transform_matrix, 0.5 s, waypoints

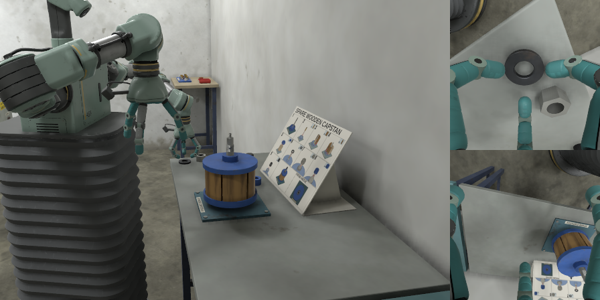R 383 -318 328, 0 0 -100, 0 100 0, 142, tips 0 -82 147, 71 41 147, -71 41 147. L 293 439 28, 0 1 -100, -29 96 1, 52, tips 0 34 135, 29 -17 135, -29 -17 135. Base. Camera 678 -1242 599, -12 95 -30, 99 12 0
right matrix: -1.000 0.001 -0.003 0.383 0.001 1.000 0.001 -0.318 0.003 0.001 -1.000 0.328; gripper: 0.142; thumb: 0.000 -0.082 0.147; index: 0.071 0.041 0.147; middle: -0.071 0.041 0.147
left matrix: -0.956 -0.292 0.000 0.293 -0.292 0.956 0.005 0.439 -0.001 0.005 -1.000 0.028; gripper: 0.052; thumb: 0.000 0.034 0.135; index: 0.029 -0.017 0.135; middle: -0.029 -0.017 0.135
base: 0.000 0.000 0.000

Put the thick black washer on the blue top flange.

right matrix: -1.000 0.001 -0.003 0.384 0.001 1.000 0.001 -0.318 0.003 0.001 -1.000 0.328
left matrix: -0.956 -0.292 -0.001 0.291 -0.292 0.956 0.006 0.438 -0.001 0.006 -1.000 0.003; thumb: 0.000 0.034 0.136; index: 0.030 -0.017 0.135; middle: -0.030 -0.017 0.135
